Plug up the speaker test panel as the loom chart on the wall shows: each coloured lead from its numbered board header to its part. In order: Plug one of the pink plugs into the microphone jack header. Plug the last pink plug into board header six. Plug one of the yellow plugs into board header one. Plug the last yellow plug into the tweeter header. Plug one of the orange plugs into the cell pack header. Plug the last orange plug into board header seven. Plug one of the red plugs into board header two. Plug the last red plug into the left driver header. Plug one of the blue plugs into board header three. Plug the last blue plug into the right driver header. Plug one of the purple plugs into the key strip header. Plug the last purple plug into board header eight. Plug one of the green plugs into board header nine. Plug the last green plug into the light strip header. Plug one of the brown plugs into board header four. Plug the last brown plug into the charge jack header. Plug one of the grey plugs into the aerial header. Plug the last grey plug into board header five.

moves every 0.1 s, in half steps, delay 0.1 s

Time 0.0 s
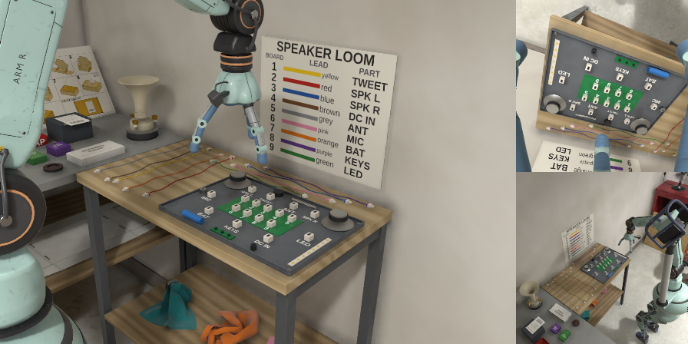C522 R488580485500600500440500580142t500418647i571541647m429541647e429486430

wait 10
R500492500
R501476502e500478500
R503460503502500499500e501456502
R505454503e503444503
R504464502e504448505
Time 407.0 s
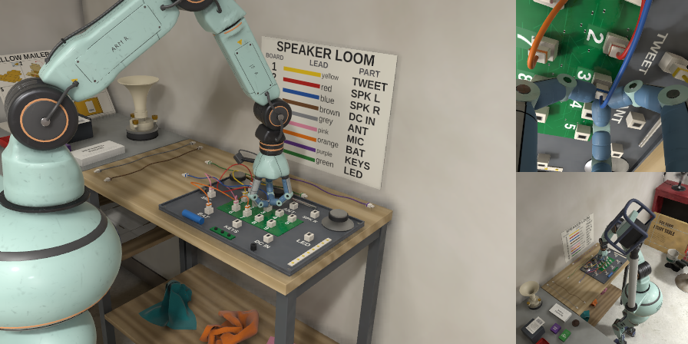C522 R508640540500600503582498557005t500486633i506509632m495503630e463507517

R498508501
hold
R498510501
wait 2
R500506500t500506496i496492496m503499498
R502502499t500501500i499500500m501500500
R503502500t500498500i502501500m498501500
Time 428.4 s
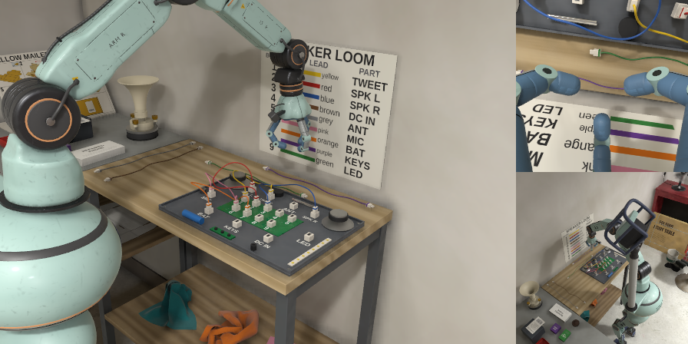C522 R524610568512599501448505586044t500470633i526516632m474515632e456504524

R477500559500432494500
R479500561500432494500
R477504562502434496500
R477514571502436496500
R476528579502444496500
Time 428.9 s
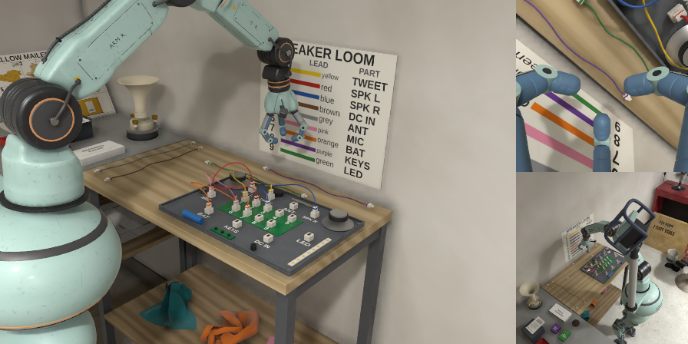C522 R518612586513599509408508538044t500470633i526516632m474515632e453507530

R476552585502464499500
R479574582
R487588564
R495588544
R498574525
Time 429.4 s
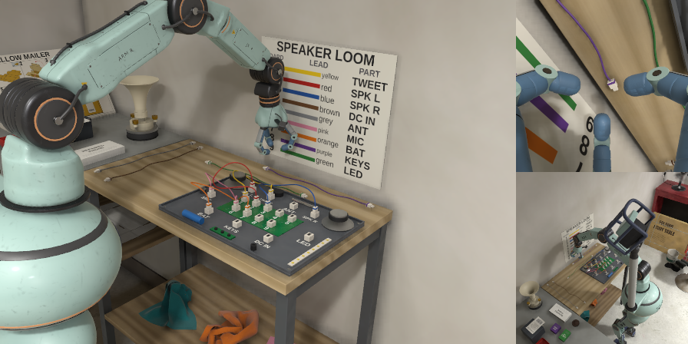C522 R513631605511599511403508522044t500470633i526516632m474515632e456525543

R500548516
R501524507502500499500
hold
hold
hold
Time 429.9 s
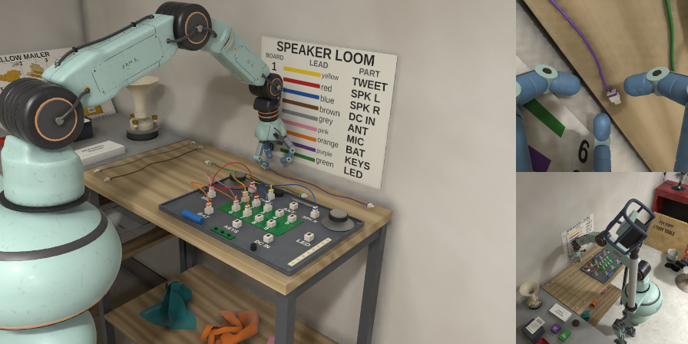C522 R513638607512599512403509522044t500470633i526516632m474515632e457530545

Rm505497502
hold
Rm505497502
Rm505497502
Rm503499502
Rm501500503
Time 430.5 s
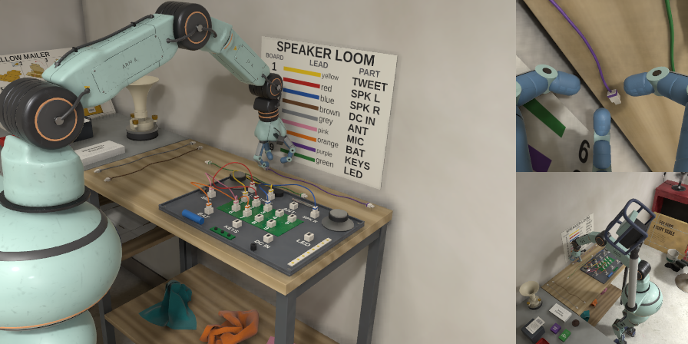C522 R513638607512599512403509523039t500470633i526516632m480511635e457530545

Rm499501503
Rm498501503
Rm497501503
Rm497501503
Rm497502503
Rm497502503
R500504500502500499500m497502503
R504516502506500495500m497502503
R507528502509500495500m497502503
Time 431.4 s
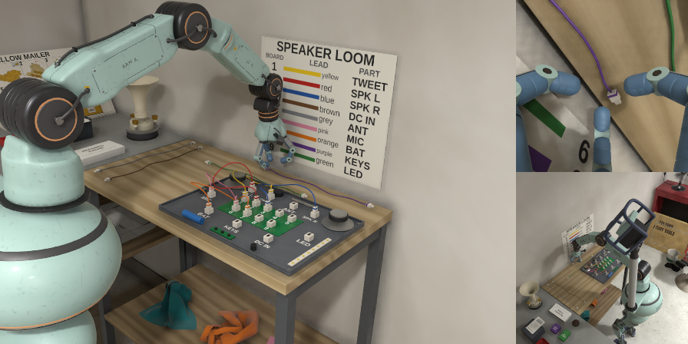C522 R513638608513598513403509523044t500470633i526516632m474515644e457530545

R504530502507500496500m497502502
R501522502
R499510498
R497502497m499500501
R493500492
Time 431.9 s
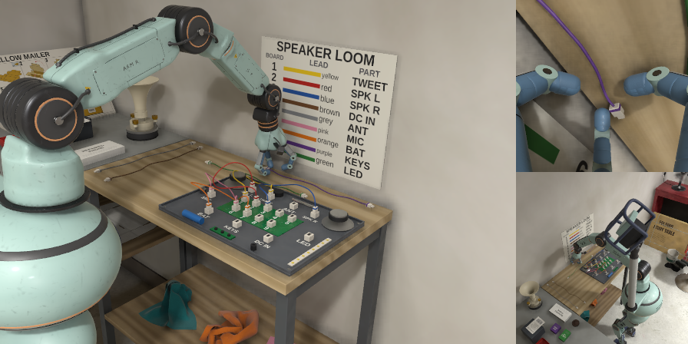C522 R514644608515597517403511523047t500470633i526516632m471517646e458532545

R488500489
R484500485m500501500
R486500483m501501500
R486500483m502502500
R486500483m501500500
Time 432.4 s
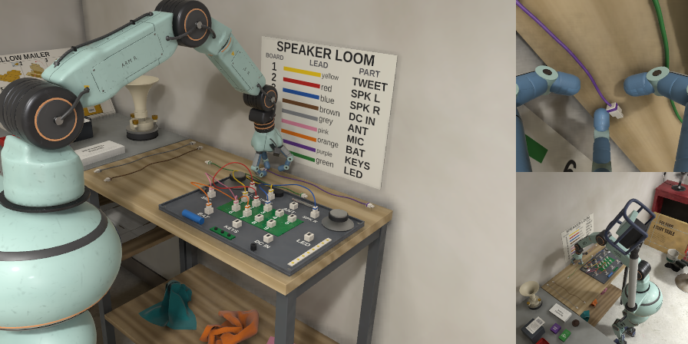C522 R511644604515597517403511523047t500470633i526516632m470517647e456527544

R483500483
R485500486
R492498491
R497490497
R500478500
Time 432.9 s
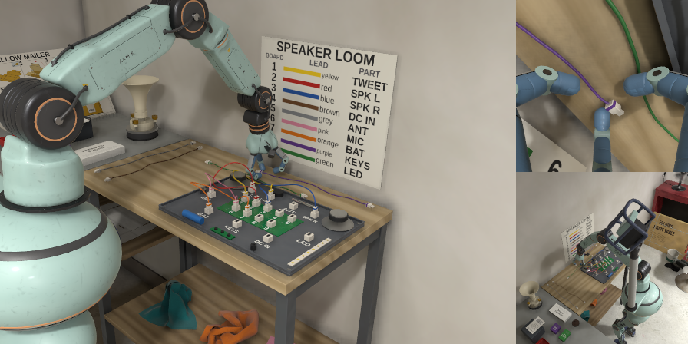C522 R508643601515597517403511523047t500470633i526516632m471517647e455523542

R500468500
R500478500
hold
R500500500
R500500500
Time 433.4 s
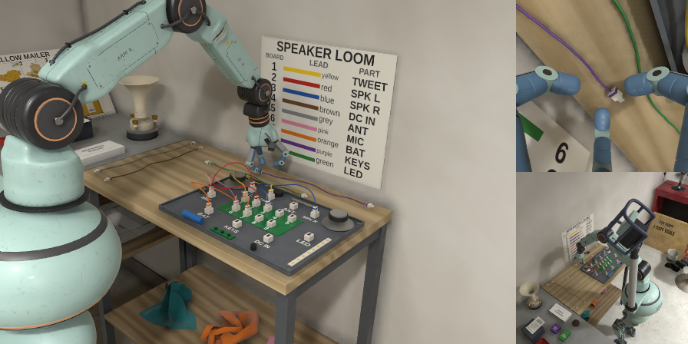C522 R507638601515597517403511523047t500470633i526516632m471517647e454520541

R500498500500496500500t500503500i496497500m496502493
R498498504495480504500t500509500i492495500m501499486
R495496507494462508500t500508500i496497500m502499487
R494500511491450511500i496498500m506496492
R494504511491444511500t500503500i497498500m508495498
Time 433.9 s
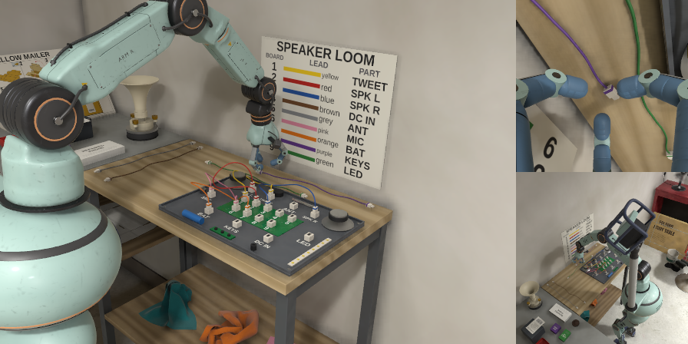C522 R506638602506599515400507498035t500478633i520512632m474515633e456523542

R492508512488442510500m505497499
R491506511488444508500t500501500m505498500
R491506511490450506500t500499499m502499499
R492506509491462505500t500503497i493496496m507496496
R495504507494478502500t500501499i497498499m503498499
